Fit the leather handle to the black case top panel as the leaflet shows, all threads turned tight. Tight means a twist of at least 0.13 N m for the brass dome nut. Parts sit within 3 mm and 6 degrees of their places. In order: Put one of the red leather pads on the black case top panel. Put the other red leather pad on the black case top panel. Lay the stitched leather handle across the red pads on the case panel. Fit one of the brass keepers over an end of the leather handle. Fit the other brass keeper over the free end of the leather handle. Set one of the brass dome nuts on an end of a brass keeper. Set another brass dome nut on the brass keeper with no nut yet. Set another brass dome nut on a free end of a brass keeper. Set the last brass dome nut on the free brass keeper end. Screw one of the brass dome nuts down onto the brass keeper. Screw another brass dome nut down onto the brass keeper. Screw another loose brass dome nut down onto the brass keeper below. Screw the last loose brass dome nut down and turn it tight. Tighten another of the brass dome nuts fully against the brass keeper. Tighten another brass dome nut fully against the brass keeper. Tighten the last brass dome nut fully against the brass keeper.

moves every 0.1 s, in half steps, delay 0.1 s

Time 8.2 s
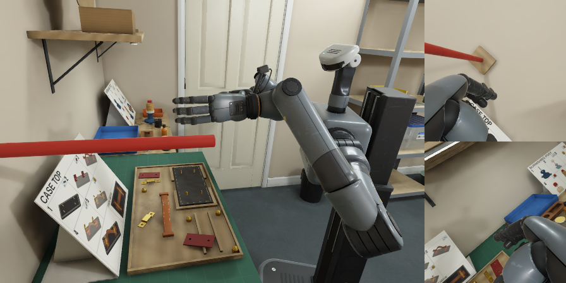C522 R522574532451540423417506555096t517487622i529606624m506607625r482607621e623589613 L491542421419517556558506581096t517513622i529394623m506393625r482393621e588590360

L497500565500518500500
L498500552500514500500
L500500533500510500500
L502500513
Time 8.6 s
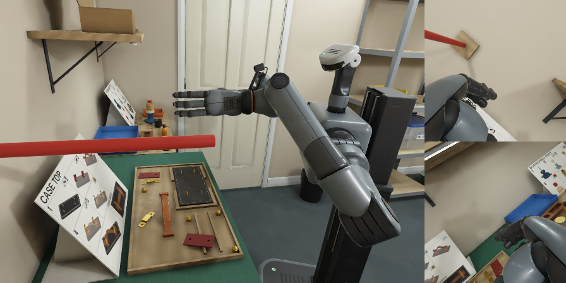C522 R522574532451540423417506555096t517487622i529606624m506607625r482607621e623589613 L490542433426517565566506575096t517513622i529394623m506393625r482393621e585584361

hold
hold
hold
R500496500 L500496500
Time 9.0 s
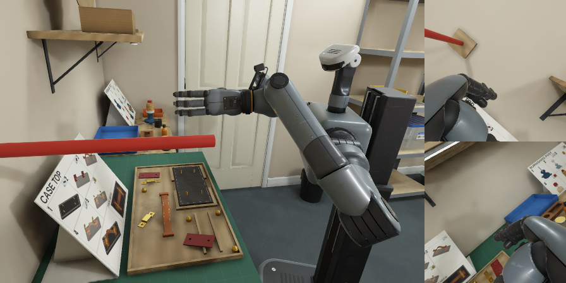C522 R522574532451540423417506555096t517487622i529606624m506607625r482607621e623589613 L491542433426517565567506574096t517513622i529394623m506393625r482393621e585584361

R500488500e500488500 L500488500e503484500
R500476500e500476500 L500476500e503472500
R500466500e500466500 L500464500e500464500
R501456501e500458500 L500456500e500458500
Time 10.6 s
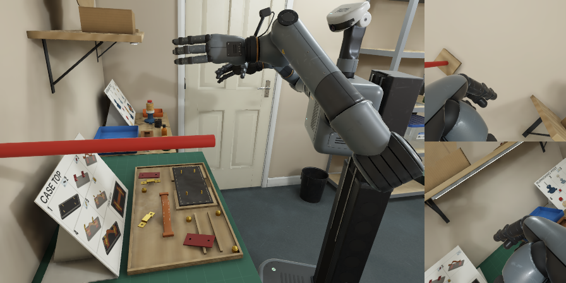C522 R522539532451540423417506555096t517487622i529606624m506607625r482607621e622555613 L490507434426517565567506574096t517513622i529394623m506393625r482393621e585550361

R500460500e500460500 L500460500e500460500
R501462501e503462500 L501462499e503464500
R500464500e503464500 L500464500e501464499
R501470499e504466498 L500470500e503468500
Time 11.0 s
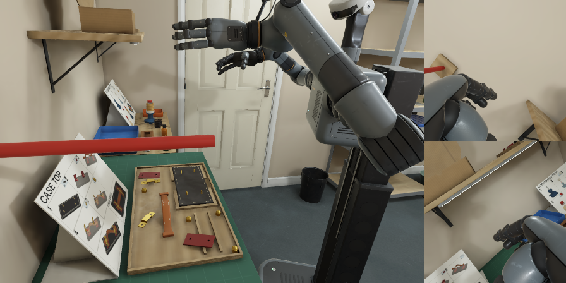C522 R522530532451540423417506555096t517487622i529606624m506607625r482607621e623546613 L490499433426517565567506574096t517513622i529394623m506393625r482393621e585541361

R501482499e503478500 L500480500e503480500
R500494500
hold
hold
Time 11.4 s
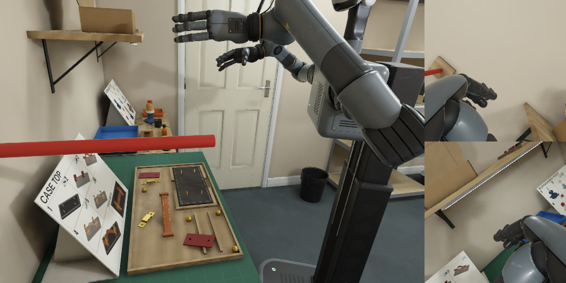C522 R522528532451540423417506555096t517487622i529606624m506607625r482607621e623544613 L490496433426517565567506574096t517513622i529394623m506393625r482393621e585538361

hold
hold
B500500499
B500500491
B500500477
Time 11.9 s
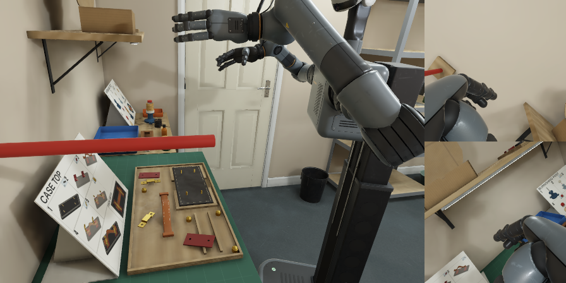C522 R522528533451540423417506556096t517487622i529606624m506607625r482607621e624544613 L490496434426517565567506574096t517513622i529394623m506393625r482393621e584538361

R500498503 L500500503 B500500461
B500500448
R503500506 L502498507 B500500439
L500498506 B500500432
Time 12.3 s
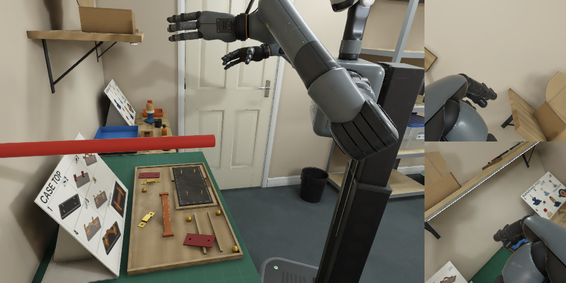C522 R531528548440540431426506567096t517487622i529606624m506607625r482607621e643544613 L484496455437517575577506563096t517513622i529394623m506393625r482393621e567538369

R501500501 B500500429
B500500428
B500500432
B500500439
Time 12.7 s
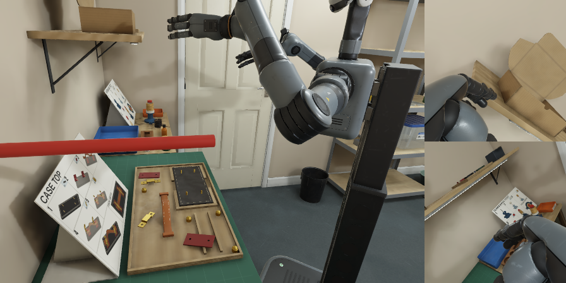C522 R547528568427540445442506582096t517487622i529606624m506607625r482607621e671544607 L482496487454517587589506545096t517513622i529394623m506393625r482393621e544538385

B500500449
B500500460
R498498496 B500500474
L500500494
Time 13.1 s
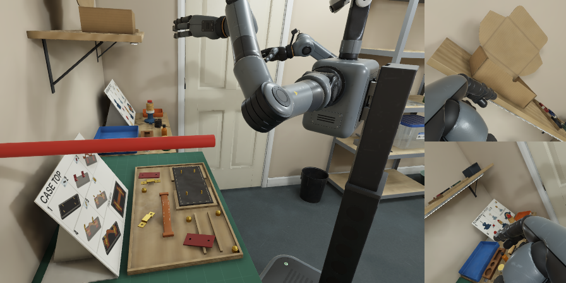C522 R559528578420540455453506588096t517487622i529606623m506607625r482607621e686544600 L484496507466517592594506534096t517513622i529394623m506393625r482393621e532538397

R497500497 B503500506
R497500497 B508500521
L496502499 B515500537
R493502502 B521501550
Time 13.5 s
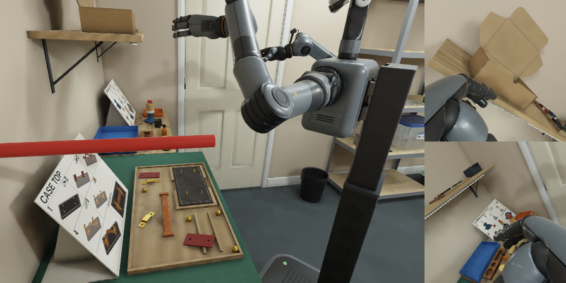C522 R552528575422540451449506586096t517487622i529606624m506607625r482607621e677544605 L481496500461517590592506539096t517513622i529394623m506393625r482393621e534538394

R492502500 L492504500 B525501561
B528502567
L498500496 B530502570
R500498497 B530502570
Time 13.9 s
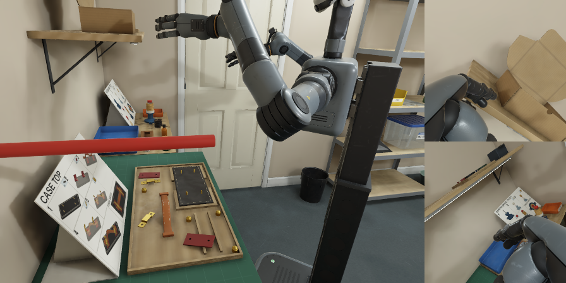C522 R523528565434540437433506574096t517487622i529606623m506607625r482607621e641543619 L469496477444517581583506556096t517513622i529394623m506393625r482393621e544539383

B528502567
R500500500 B526502562
B523501552
B517501538
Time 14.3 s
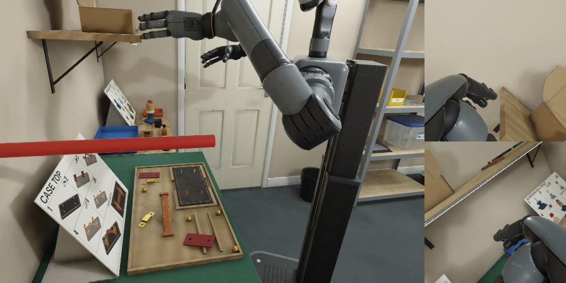C522 R500528549447540425420506560096t517487622i529606623m506607625r482607621e605543625 L464497452430517569570506571096t517513622i529394623m506393625r482393621e555539375

R504498501 L504498501 B511501525
R509498503 B505501511
L507496504
R506498503
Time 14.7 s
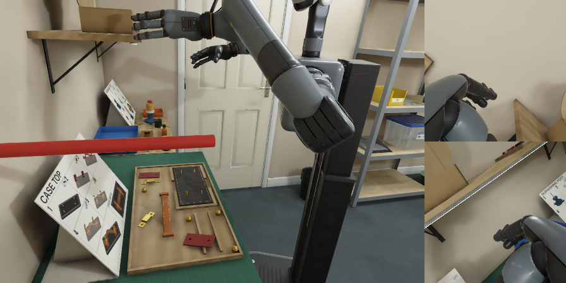C522 R495528545451540423417506556096t517487622i529606623m506607625r482607621e596544626 L463496446426517565567506574096t517513622i529394623m506393625r482393621e557539373

hold
hold
hold
hold
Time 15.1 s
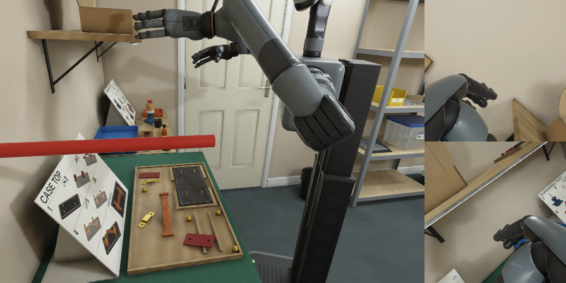C522 R495528545451540423417506556096t517487622i529606623m506607625r482607621e597544626 L463496447426517566567506574096t517513622i529394623m506393625r482393621e557538373

hold
hold
B500500500
Lm500512501r501507501
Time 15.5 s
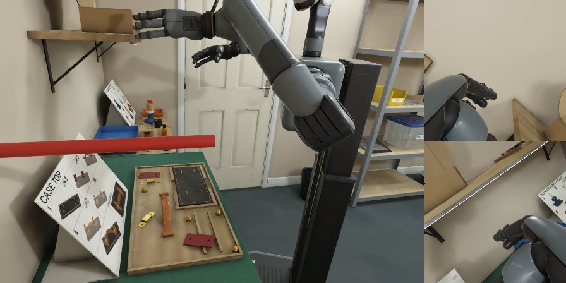C522 R495528545450540423417506556096t517487622i529606623m506607625r482607621e597544626 L463496447426517566567506574096t517513622i529394623m506393625r482393621e557538373

Lm500543489r503532498
Li500501500m500558465r505561475
Lm500543456r504556450
Lm500519467r502531454
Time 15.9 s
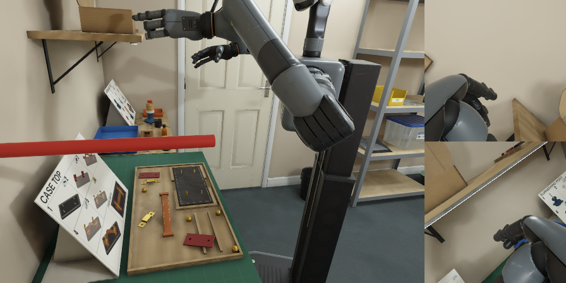C522 R495528545451540423417506556096t517487622i529606623m506607625r482607621e597544626 L463496447426517566567506574073t517513622i529395624m506451593r487454596e557538373

hold
Lm500502493r500501492
Lm500501495r500499495
L500502500
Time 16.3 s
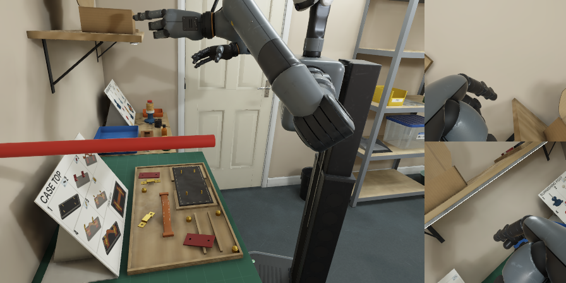C522 R495528545451540423417506556096t517487622i529606623m506607625r482607621e597544626 L463496447426517566567506574071t517513622i529395624m506456576r487461569e557538373

L500508508501502496500
L499524521503506491500
L500542535505510486500
L503562547508514477500
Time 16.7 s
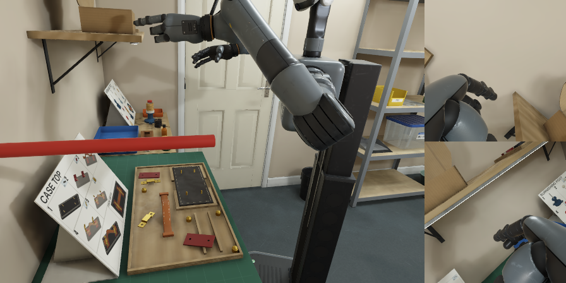C522 R495528545450540423417506556096t517487622i529606623m506607625r482607621e597544626 L463502452431520569570500571071t517513622i529395624m506456575r487460567e557537373

L509580558510518468500e496480502
L515598563514518461500e500478500
L525614567517518453500e497472503
L536626567519516444500e493472505
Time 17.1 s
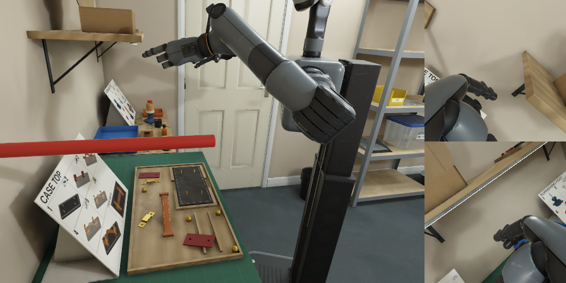C522 R495528545450540423417506556096t517487622i529606623m506607625r482607621e597544626 L467523466448530580575471560071t517513622i529395624m506456575r487460567e556532374

L550634560523510434500e494472503
L561640551526504428500e496470504
L574642541525496420500e496466504
L586636528526486413500e499460507
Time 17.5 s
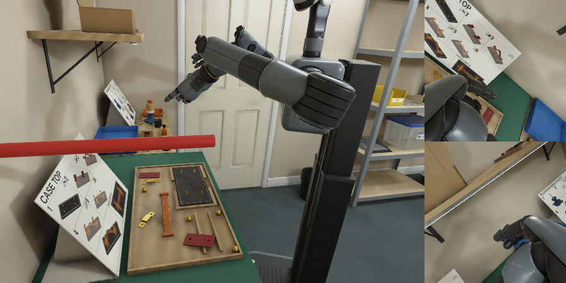C522 R495528545450540423417506556096t517487622i529606624m506607625r482607621e597543626 L481554478469536588548427548071t517513622i529395624m506456575r487460567e555526375

L591628514526476410500e503458508
L592620501523464407500e502462507
L593608488518452405500e499462510
L587594477515442405500e503460511
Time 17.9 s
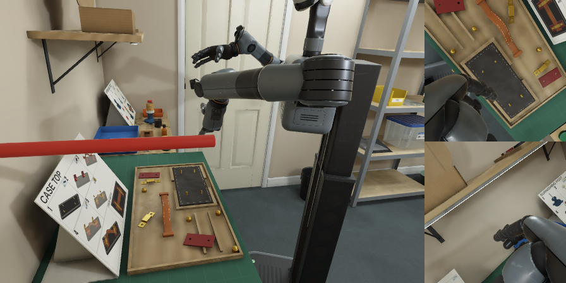C522 R495528545450540423417506556096t517487622i529606623m506607625r482607621e597543626 L501581479471541587476409535071t517513622i529395624m506456575r487460567e555517377

L581584469511434406500e505460513
L573576459505426409500e506460514
L565568451498418414500e508460512
L556560443494414418500e509462514
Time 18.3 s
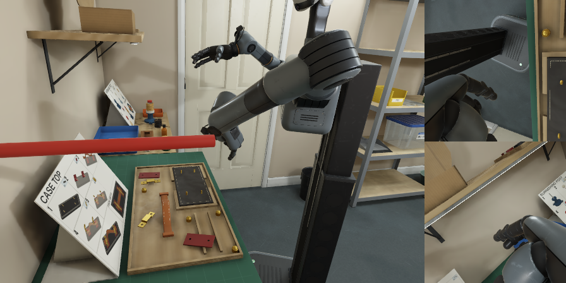C522 R495528545451540423417506556096t517487622i529606624m506607625r482607621e597544626 L516599470460561569414448496071t517513622i529395624m506456575r487460567e557508379

L551556436491414424500e510462515
L547550432487414431500e512464517
L543544430484416438500e512466517
L540538431482420443500
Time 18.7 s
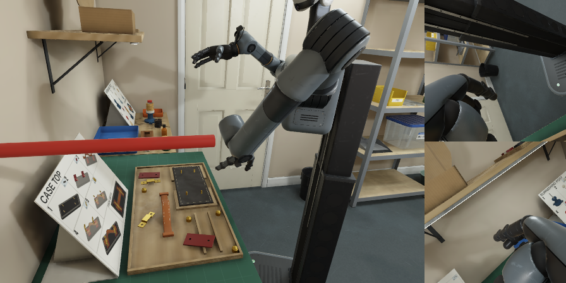C522 R495528545451540423417506556096t517487622i529606623m506607625r482607621e597544626 L527611454465586536420493440071t517513622i529395624m506456575r487460567e559500383

L540534431482424448500
L538528432483430457500
L536522438482438464500
L531516446485448469500
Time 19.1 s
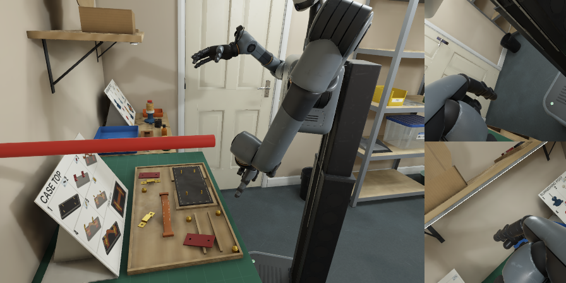C522 R495528545451540423417506556096t517487622i529606623m506607625r482607621e597544626 L536618439486598510463504407071t517513622i529395624m506456575r487460567e561494386

L528512455488456475500
L521510465489466482500
L515506475492478488500
L509502487495488493500
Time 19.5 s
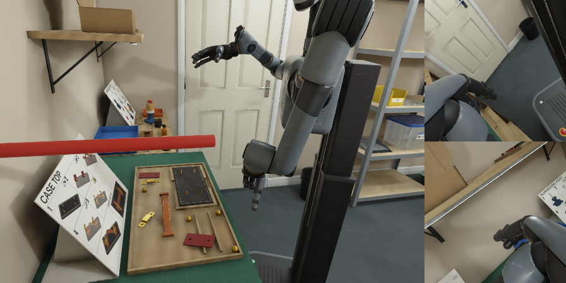C522 R495528545451540423417506556096t517487622i529606623m506607625r482607621e597544626 L541620430499600501490501401071t517513622i529395624m506456575r487460567e562491388

hold
hold
hold
L497500500
L486504501499498504500
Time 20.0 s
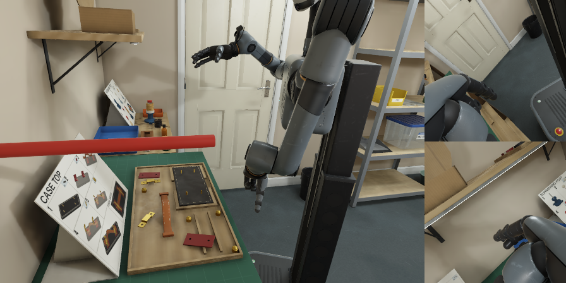C522 R495528545451540423417506556096t517487622i529606623m506607625r482607621e597544626 L542620430500600500492500400071t517513622i529395624m506456575r487460567e562491389

L466510498500494508500
L443516499499492513500
L422520502499488518500
L404522501498484523500
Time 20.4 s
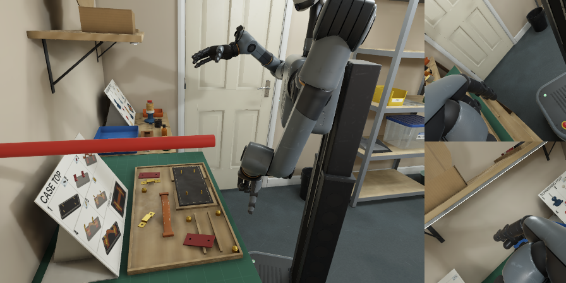C522 R495528545450540423417506556096t517487622i529606623m506607625r482607621e597544626 L532623430493600499497499400071t517513622i529395624m506456575r487460567e562497384

L387524504498480523500
L374522509498478523500
L365520516498476523500
L361516527498474520500
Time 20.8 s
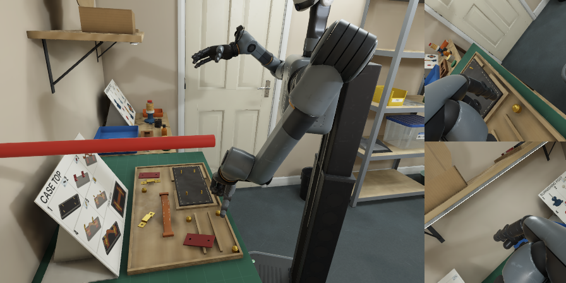C522 R495528545451540423417506556096t517487622i529606623m506607625r482607621e597544626 L506628431477597496512499401071t517513622i529395624m506456575r487460567e560512377

L360512536501474514500
L362506549502474510500e449594496
L371500566503478503500e442594506
L393500578504482496500
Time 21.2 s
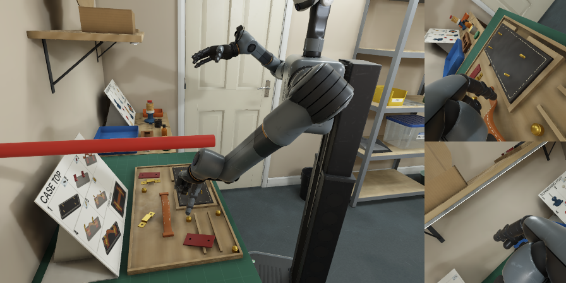C522 R495528545450540423417506556096t517487622i529606623m506607625r482607621e597544626 L477630440470595492532501405071t517513622i529395624m506456575r487460567e548532376

L409492593505486491500
L428488605505490488500e427572544
L449484611505498486500e433564549
L466480613506502481500e436552555
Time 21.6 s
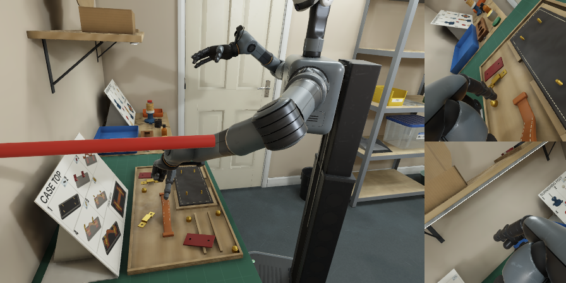C522 R495528545450540423417506556096t517487622i529606623m506607625r482607621e597544626 L458629461479598493540502409071t517513622i529395624m506456575r487460567e533548385

L482474611506506481500e439538558
L494472604505510483500e447526554
L503472590504510484500e455518551
L508476573504510487500e465512544
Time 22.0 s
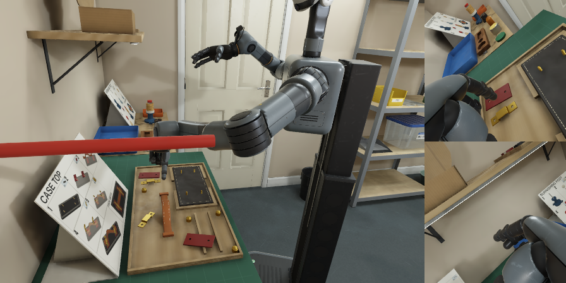C522 R495528545450540423417506556096t517487622i529606623m506607625r482607621e597543626 L456624485493600498535501406071t517513622i529395624m506456575r487460567e520554397

L509482555503508491500e476508532
L506488535501506493500e484504520
L503494517e493504510
L502498504e499500501
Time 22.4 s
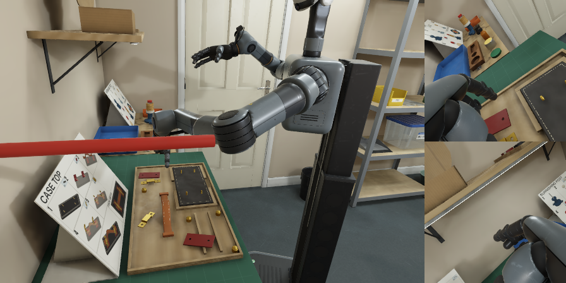C522 R495528545450540423417506556096t517487622i529606624m506607625r482607621e597544626 L457620495500600500530500405071t517513622i529395624m506456575r487460567e516556403

Le501500499
hold
hold
L499508501t500495502i499510502
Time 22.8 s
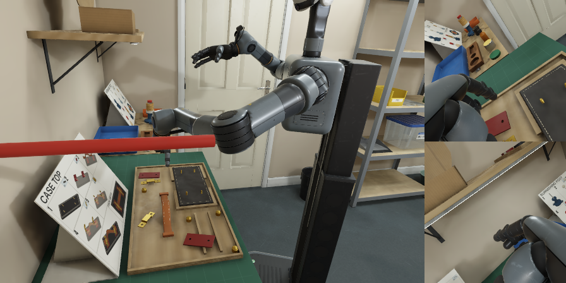C522 R495528545450540423417506556096t517487622i529606623m506607625r482607621e597544626 L458620495500600500530500405071t517513622i529395624m506456575r487460567e517556402

L496518502t500489502i498516502
L492526506i499515501
L485528513t500489500i499511499
L478528518t500490500i499510500
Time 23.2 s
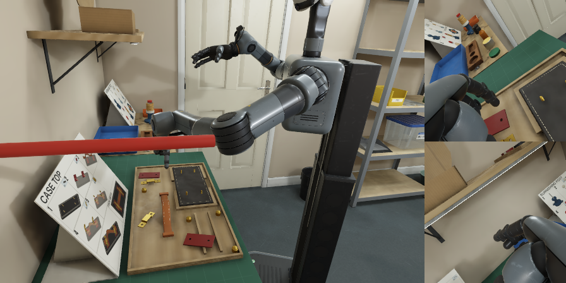C522 R495528545451540423417506556096t517487622i529606623m506607625r482607621e597544626 L456625496500600500530500405052t517502624i527411625m506456575r487460567e515558405

L472526521t500490500i499510500
L468524525t500488500i500505500
L467520527t500498500i500501500
L467516527501500501500t500492500i499510499m500500499r500500498
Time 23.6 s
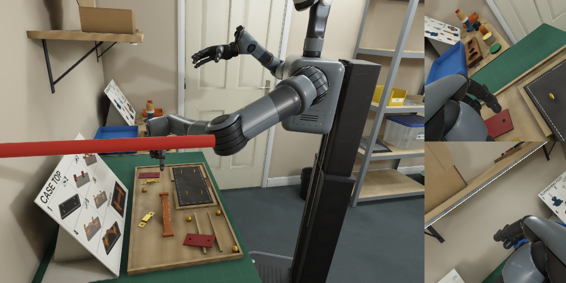C522 R495528545450540423417506556096t517487622i529606623m506607625r482607621e597544626 L450630502501600500530500405034t517489624i526421625m506456575r487460567e512562414

L466516525t500501500i500502500m500499500r500500499
L464516527t500498500m500500501
L467518527i500498500m500500501r500500501
L468520525t501486498i499513497m500500498r500500499
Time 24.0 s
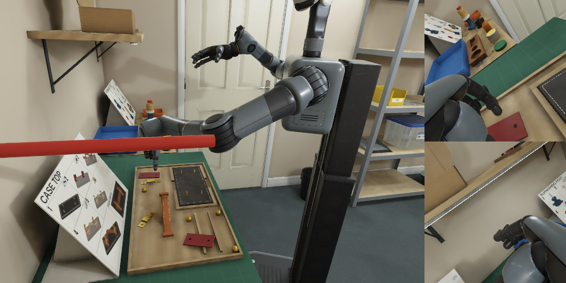C522 R495528545450540423417506556096t517487622i529606624m506607625r482607621e597544626 L442634507501600500530500405032t517488624i526424625m506456575r487460566e508564425

L468520522t500499500i500499500m500500499r500500501
L475522518t499500500
L483524512t499504500m500500501r500500501
L492522506
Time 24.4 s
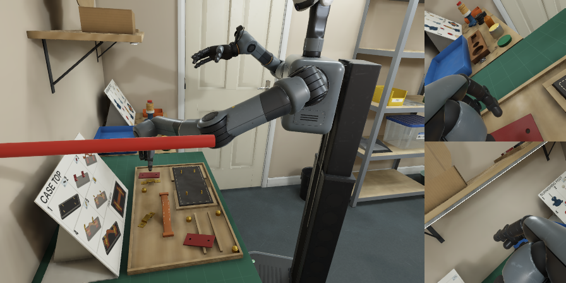C522 R495528545450540423417506556096t517487622i529606623m506607625r482607621e597544626 L436639512501600500530500405028t517484624i526424625m506456574r487460567e507566435

L497516503
L500510500
hold
hold
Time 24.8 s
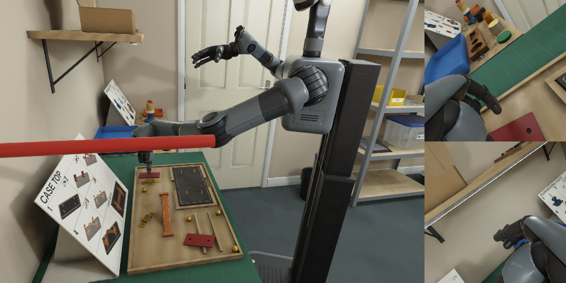C522 R495528545450540423417506556096t517487622i529606623m506607625r482607621e597544626 L435643512500600500530500405029t517484623i526423625m506456575r487460567e507567437

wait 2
L500502497
L500504494500498500500
L498504493
L498506496
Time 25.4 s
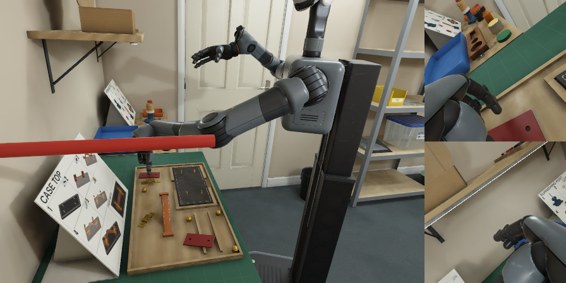C522 R495528545451540423417506556096t517487622i529606624m506607625r482607621e597544626 L435643512500600500531500405029t517484623i526423625m506456575r487460567e507567436

L500508497
L500510500
L500510500499500501500
L500510500
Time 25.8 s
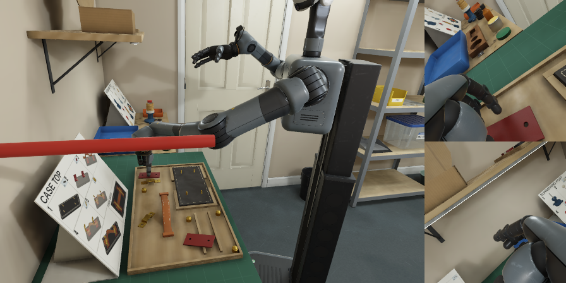C522 R495528545451540423417506556096t517487622i529606623m506607625r482607621e597544626 L435645511500600500531500405029t517484623i526423625m506456575r487460567e508568437

L501510501
L500508500
L500506500
L500506500
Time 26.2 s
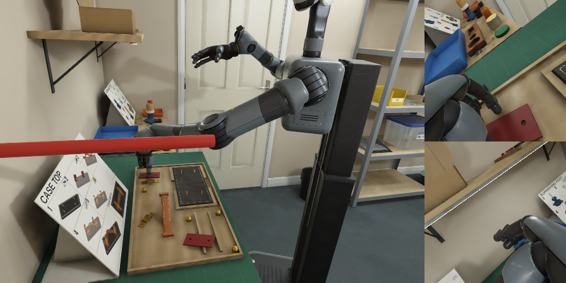C522 R495528545450540423417506556096t517487622i529606623m506607625r482607621e597544626 L435647511500600500531500405029t517484623i526423625m506456575r487460567e508569438

L500506500
L501506499
L501506499
L501506499
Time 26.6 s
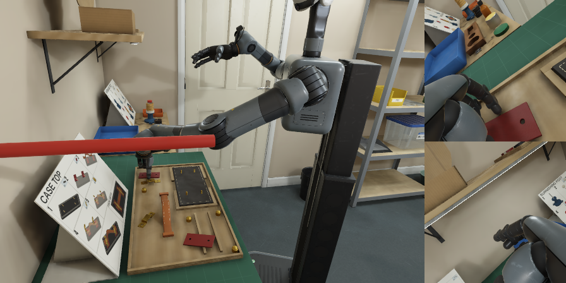C522 R495528545450540423417506556096t517487622i529606623m506607625r482607621e597544626 L435648511500600500531500405029t517484623i526423625m506456575r487460567e508569439

L500500500
hold
L500500500
hold
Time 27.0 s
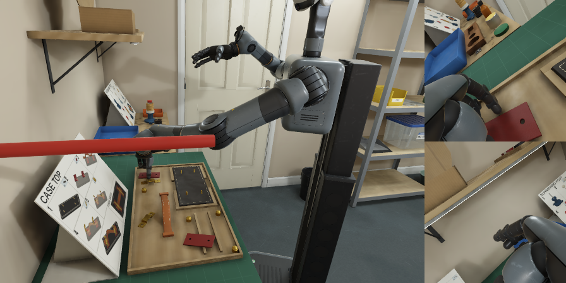C522 R495528545451540423417506556096t517487622i529606623m506607625r482607621e597544626 L435648511500600500531500405029t517484623i526423625m506456575r487460567e508569439

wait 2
Lt500495500i499505500
hold
Lt500495500
Lt500496500i499505500
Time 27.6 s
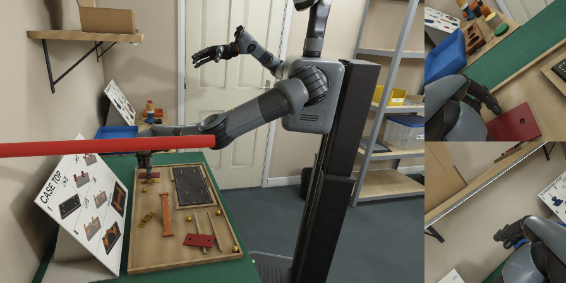C522 R495528545450540423417506556096t517487622i529606623m506607625r482607621e597544626 L435648511500600500531500405024t517481623i526426625m506456575r487460567e508569439

Li500500499
Lt500496500i500499500
L500502500t500496500i500499500
L500502500t500496500
Lt500495500
hold
Lt500495500
Lt500495500
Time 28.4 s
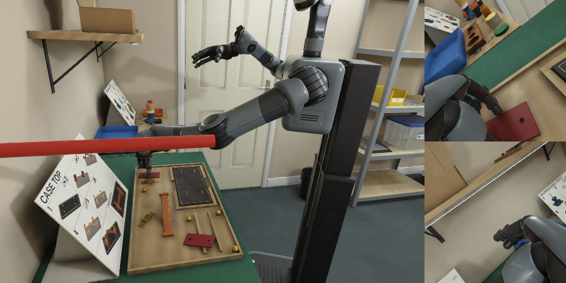C522 R495528545451540423417506556096t517487622i529606623m506607625r482607621e597544626 L435648511500600500531500405020t516477624i526425625m506456575r487460567e508569439

Lt500495500
Lt501495500
L500502500t501494500
Lt501494499
Lt501498499i500501500
